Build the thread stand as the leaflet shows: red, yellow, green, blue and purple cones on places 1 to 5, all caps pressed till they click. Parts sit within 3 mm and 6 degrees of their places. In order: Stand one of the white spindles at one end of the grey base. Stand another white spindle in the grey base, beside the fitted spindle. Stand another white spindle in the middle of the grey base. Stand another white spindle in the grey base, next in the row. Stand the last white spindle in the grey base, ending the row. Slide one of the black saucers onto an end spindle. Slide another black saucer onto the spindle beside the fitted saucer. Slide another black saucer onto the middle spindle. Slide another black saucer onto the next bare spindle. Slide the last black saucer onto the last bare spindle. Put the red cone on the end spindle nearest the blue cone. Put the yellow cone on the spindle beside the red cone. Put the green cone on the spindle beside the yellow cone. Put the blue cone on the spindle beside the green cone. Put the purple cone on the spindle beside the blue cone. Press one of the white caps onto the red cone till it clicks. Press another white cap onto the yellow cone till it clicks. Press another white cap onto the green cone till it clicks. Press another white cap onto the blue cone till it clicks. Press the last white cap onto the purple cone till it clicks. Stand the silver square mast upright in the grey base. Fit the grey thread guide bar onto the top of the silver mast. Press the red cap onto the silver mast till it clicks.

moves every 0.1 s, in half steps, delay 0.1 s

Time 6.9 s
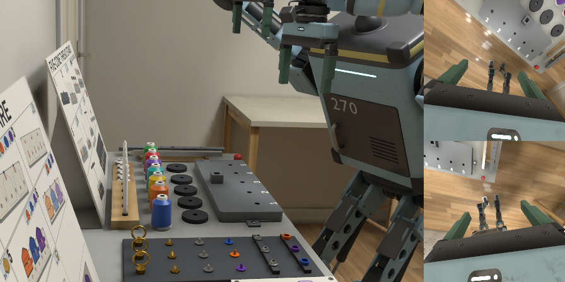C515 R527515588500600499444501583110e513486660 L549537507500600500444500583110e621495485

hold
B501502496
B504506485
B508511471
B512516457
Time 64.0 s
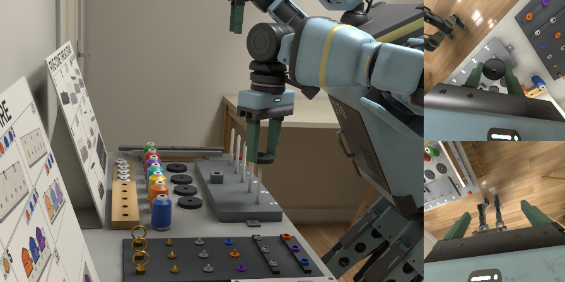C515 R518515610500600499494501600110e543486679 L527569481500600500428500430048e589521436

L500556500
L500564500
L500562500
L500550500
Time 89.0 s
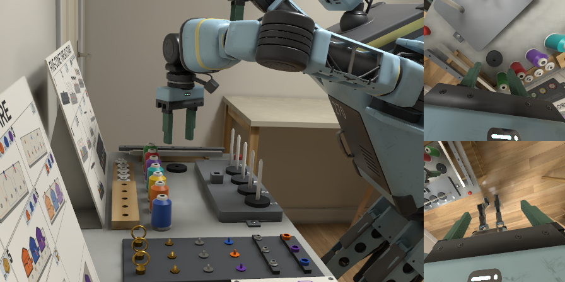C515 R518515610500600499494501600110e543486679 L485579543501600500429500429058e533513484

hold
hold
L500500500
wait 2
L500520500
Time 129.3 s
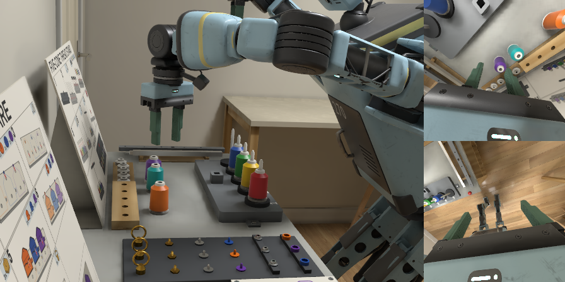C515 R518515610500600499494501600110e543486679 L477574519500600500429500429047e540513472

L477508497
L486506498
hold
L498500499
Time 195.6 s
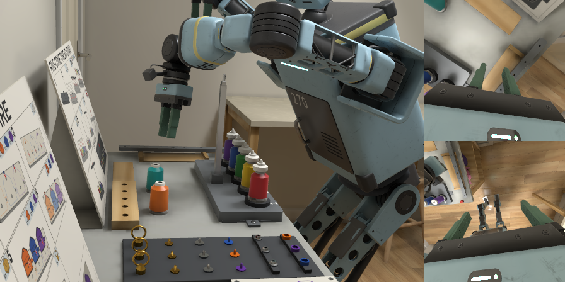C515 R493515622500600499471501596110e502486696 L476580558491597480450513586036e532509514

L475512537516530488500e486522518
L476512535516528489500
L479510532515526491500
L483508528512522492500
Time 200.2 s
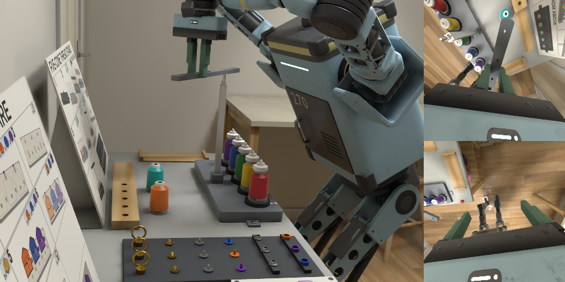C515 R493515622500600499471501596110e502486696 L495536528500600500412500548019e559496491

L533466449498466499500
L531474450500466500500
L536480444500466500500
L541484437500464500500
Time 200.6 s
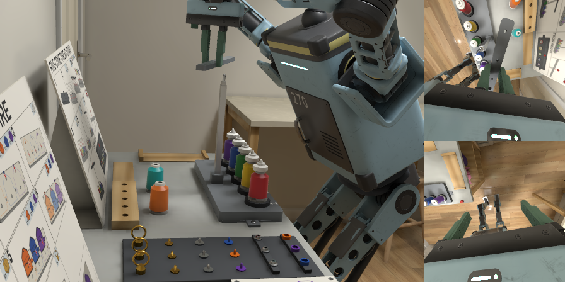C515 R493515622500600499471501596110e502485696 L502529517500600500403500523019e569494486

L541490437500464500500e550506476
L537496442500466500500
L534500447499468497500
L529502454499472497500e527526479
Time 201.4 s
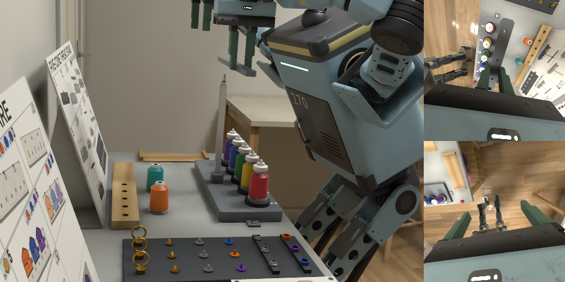C515 R493515622500600499471501596110e502486696 L515529498500600500401500483019e584500477

hold
L500502500
hold
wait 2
L485502500501500503500
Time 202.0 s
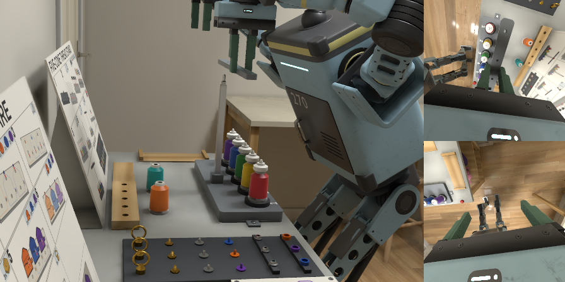C515 R493515622500600499471501596110e502486696 L515530497500600500401500483019e585501477

L472506499
L475512498
L484516497
L492518499
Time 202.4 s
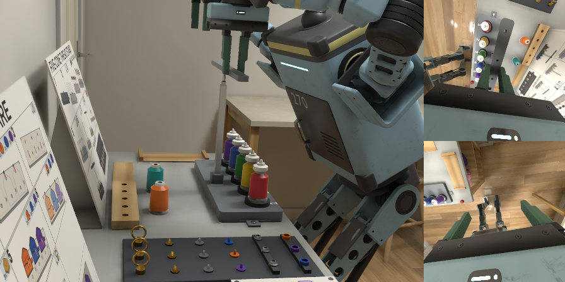C515 R493515622500600499471501596110e502486696 L511531497499600500401499483019e582501478

L498520499
L500520500
L500516500
L500512500
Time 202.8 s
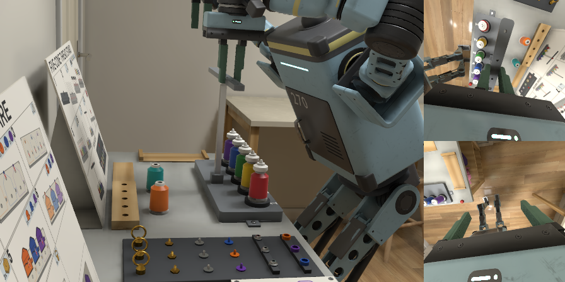C515 R493515622500600499471501596110e502486696 L510536497499600500401499483019e582503477

L500512500
hold
hold
L500502500500500500517
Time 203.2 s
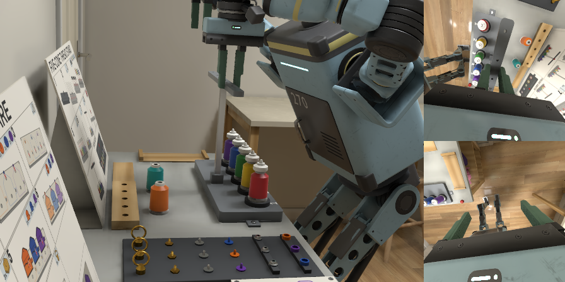C515 R493515622500600499471501596110e502486696 L510538497499600500401499483019e582504477

hold
hold
hold
L499496502
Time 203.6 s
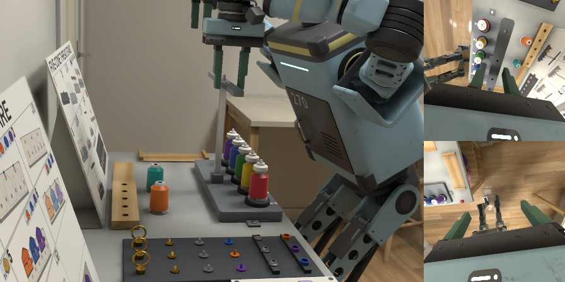C515 R493515622500600499471501596110e502486696 L510538497499600501401499483036e582504476

L501474507
L505454519
L511458555e494470515
L517472591e490466517
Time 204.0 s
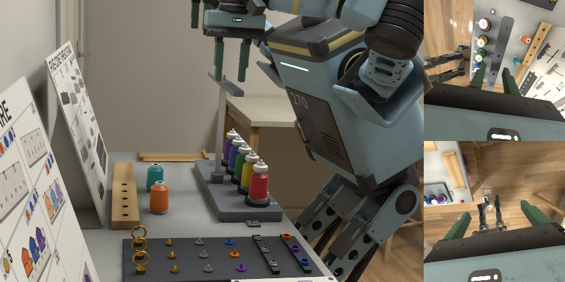C515 R493515622500600499471501596110e502486696 L511533499499600501401499483036e581502478

L520486607e483472519
L520498609e471490516
L519516605
L518532602
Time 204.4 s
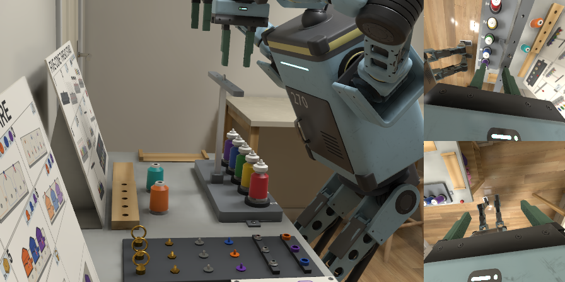C515 R493515622500600499471501596110e502486696 L514529521499600500401499483036e577496481

L519550596
L518566589501500498500e454514515
L515574581e447522516
L514580578e449516521
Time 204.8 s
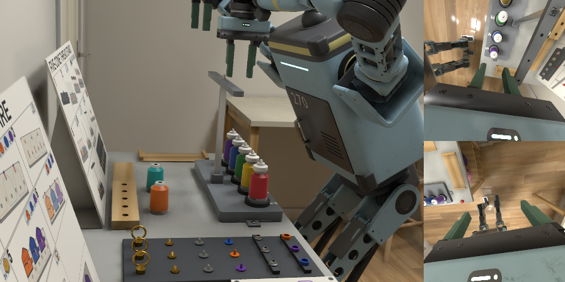C515 R493515622500600499471501596110e502486696 L518539542499600500401499483036e569496485

L512584571e453512523
L512590562e452516525
L512596553
L510600546
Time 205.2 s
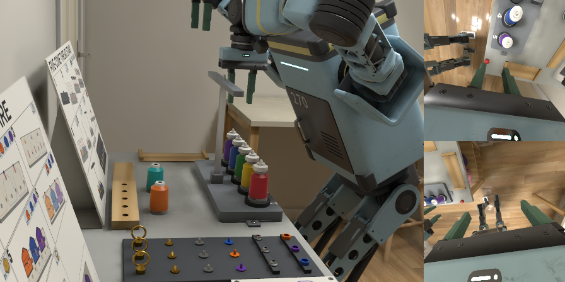C515 R493515622500600499471501596110e502485696 L521558557500600500401500483036e558500490

L507598543
L507590538500500500500
L505566528e465522524
L503542519
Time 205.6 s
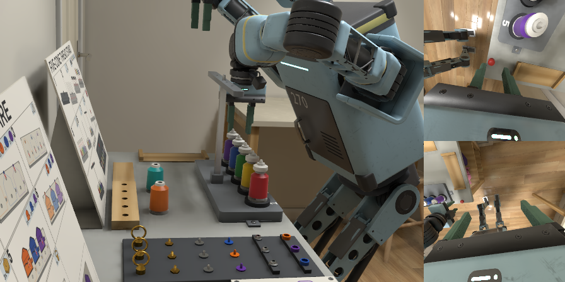C515 R493515622500600499471501596110e502486696 L523579567500600500401500483036e546508496

L501524512
L501516507
L501508503
hold
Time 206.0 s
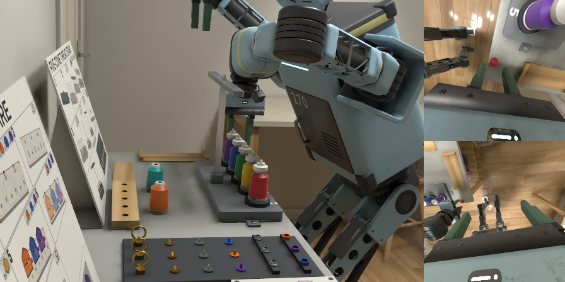C515 R493515622500600499471501596110e502486696 L523586570500600500402500483036e542510499

hold
hold
hold
L501520498
L501538498
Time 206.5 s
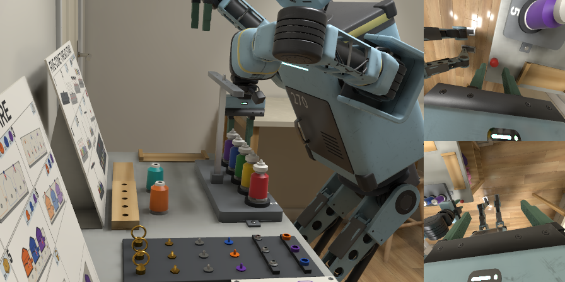C515 R493515622500600499471501596110e502486696 L523587570500600500401500483036e542511499

L501540498
L500530500
L500520500
L500514500
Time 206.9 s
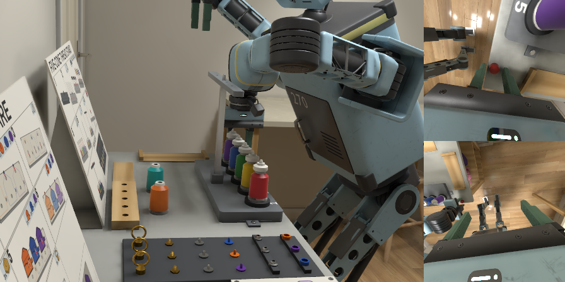C515 R493515622500600499471501596110e502486696 L523594570500600500401500483036e541515499

hold
L500502500
L500500500500500500474
hold
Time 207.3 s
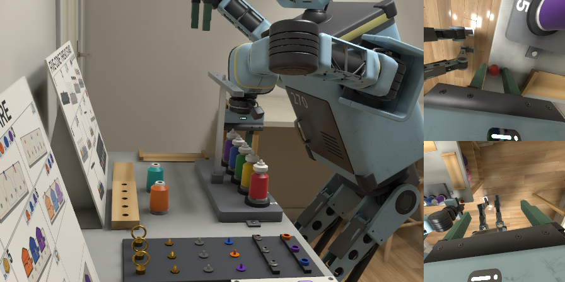C515 R493515622500600499471501596110e502486696 L523596570500600500401500483036e540516499

hold
hold
L500496500
L499474497
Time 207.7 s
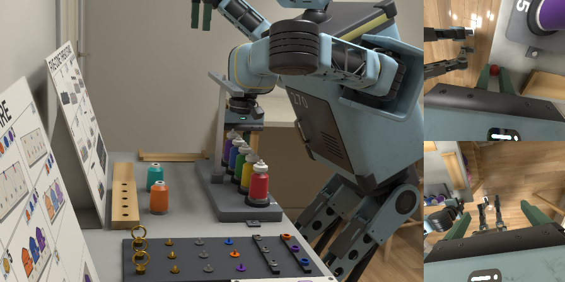C515 R493515622500600499471501596110e502486696 L523596570500600500401500483021e540516499

L498448495e517466492
L496424483e531452485
L494408473
L492400468
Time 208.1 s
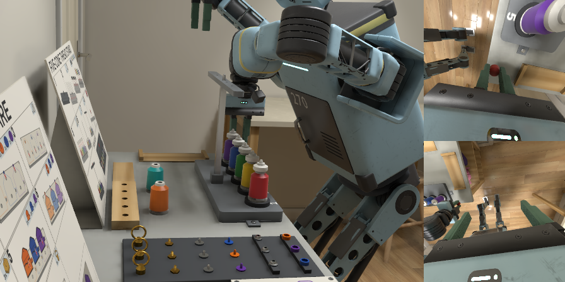C515 R493515622500600499471501596110e502486696 L523583567500600500401500483021e544510497

L490400467
L490402467e543460482
L490402463e544462484
L488406453e544474480
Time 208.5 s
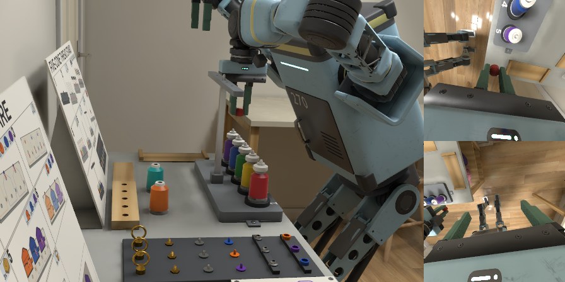C515 R493515622500600499471501596110e502486696 L521560560500600500401500483021e554501492

L486414443e542484479
L481422433e542488479
L479430423
L478434420
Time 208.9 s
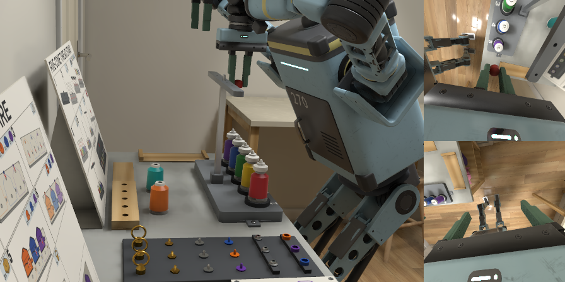C515 R493515622500600499471501596110e502486696 L517542546500600500401500483021e564497487

L477440418
L476448411
L475456408e523502488
L476466411e519500491
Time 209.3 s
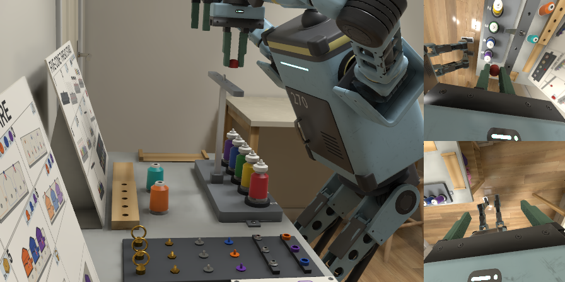C515 R493515622500600499471501596110e502486696 L513529527500600501401500483021e570498483

L479472419
L484482438
L489488460
L493494477
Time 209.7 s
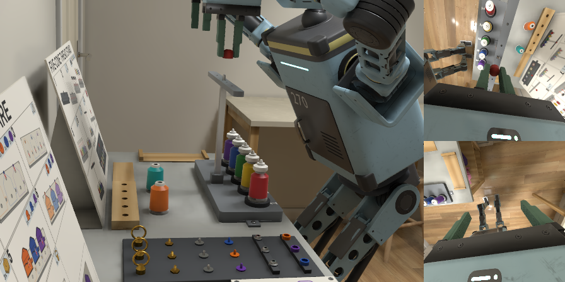C515 R493515622500600499471501596110e502486696 L509523511500600500401500483021e573498482

L495496487
hold
L499500497
hold
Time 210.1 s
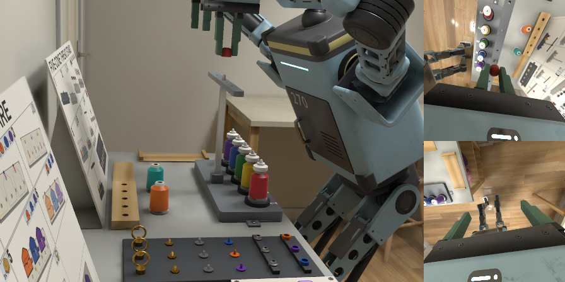C515 R493515622500600499471501596110e502486696 L508523509500600500401500483021e573499482

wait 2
L500518500
L498536499
L498542499502500501500
L499536502
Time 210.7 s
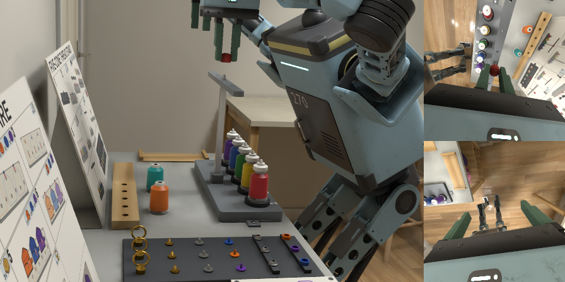C515 R493515622500600499471501596110e502486696 L508527509500600500402500483021e574500481

L499530502
L500524500
L500518500
L500514500
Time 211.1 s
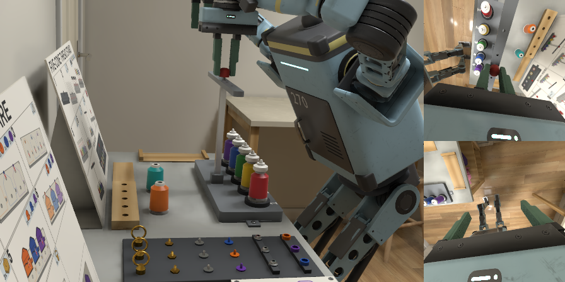C515 R493515622500600499471501596110e502486696 L508534509500600500401500483021e574504479

L500512500
L500516500e505500498
L498516499
L499516497
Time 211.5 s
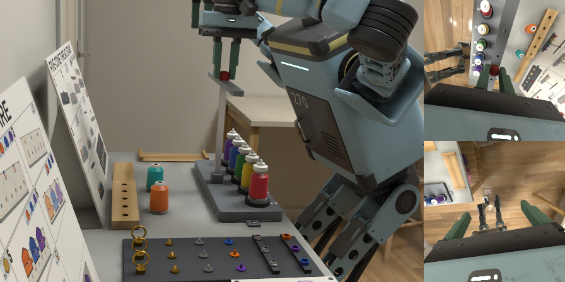C515 R493515622500600499471501596110e502485696 L508535509499600500402499483021e575504479

L499516497
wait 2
L499512497
L499508497
L498504499500500500500
L500502500500500500515
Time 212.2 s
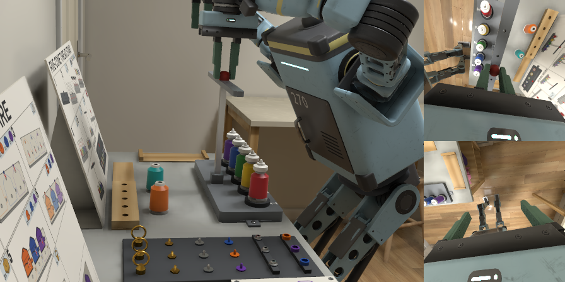C515 R493515622500600499471501596110e502486696 L508535509499600500402499483021e575504479

L500500500
hold
hold
L500496500
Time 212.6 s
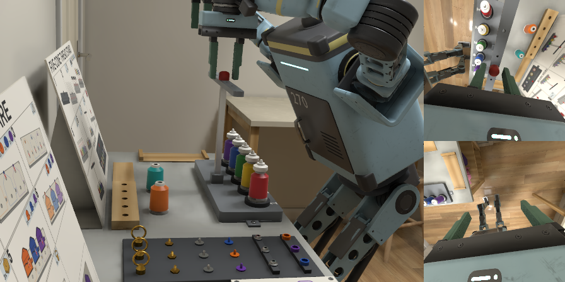C515 R493515622500600499471501596110e502486696 L508535509499600500402499483036e575504479

L502474501
L512452503
L547450508
L579460513
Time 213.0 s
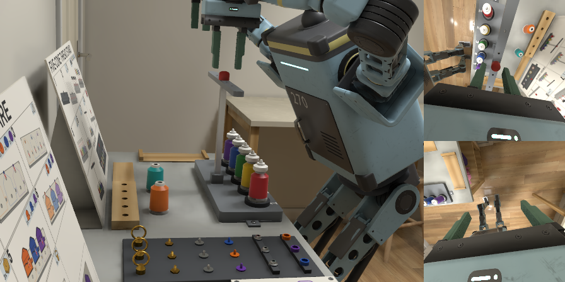C515 R493515622500600499471501596110e502485696 L510528509499600500402499483036e575502480

L595474513e563500482
L593484512e562502484
L569490511
L544494509
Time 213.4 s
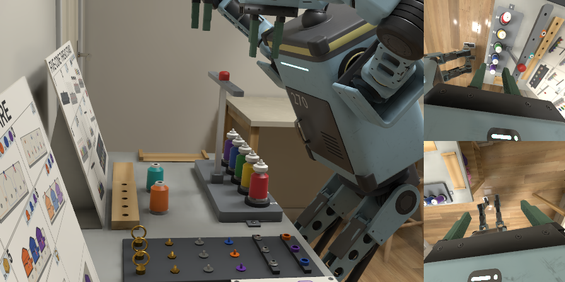C515 R493515622500600499471501596110e502486696 L529523512499600500402499483036e587502476

L526498505
L516498503
L509498500
hold
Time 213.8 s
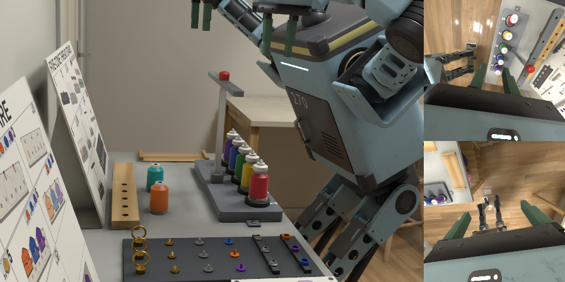C515 R493515622500600499471501596110e502486696 L535522514499600500402499483036e591503475

hold
hold
hold
hold
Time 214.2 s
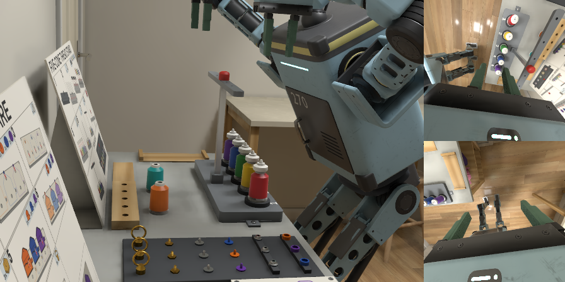C515 R493515622500600499471501596110e502486696 L535522513499600500402499483036e592503475

hold
hold
hold
hold
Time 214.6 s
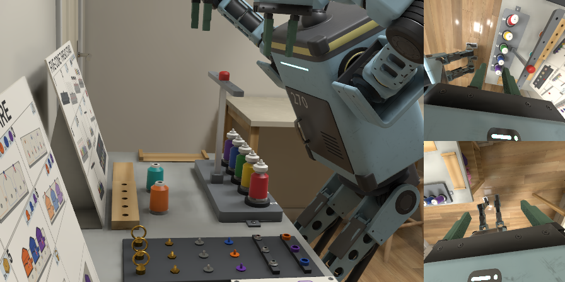C515 R493515622500600499471501596110e502486696 L535522513499600500402499483036e592503475

done
